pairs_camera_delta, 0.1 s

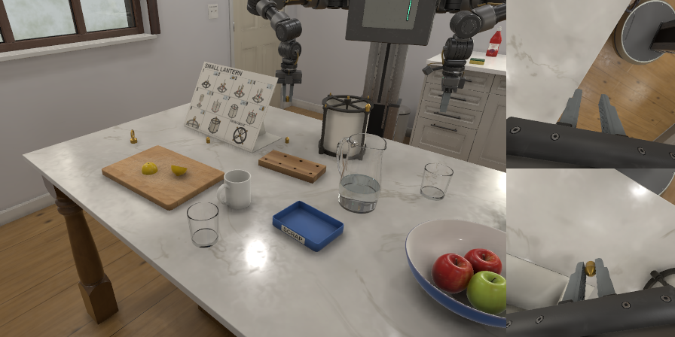R 151 -307 1572, 0 87 49, 100 3 -6, 16. L 701 -226 1318, 2 88 48, 40 -45 80, 28. Base. Camera 622, 0 -87 -48

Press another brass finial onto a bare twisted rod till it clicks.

R: position x=+36 y=-7 z=-42 rotation rx=+0.0 ry=-5.2 rz=-2.9 grip=-16 | L: position x=+0 y=+0 z=+0 rotation rx=+0.1 ry=+0.0 rz=+0.0 | base forward=+0 left=+0 turn_left=+0.0
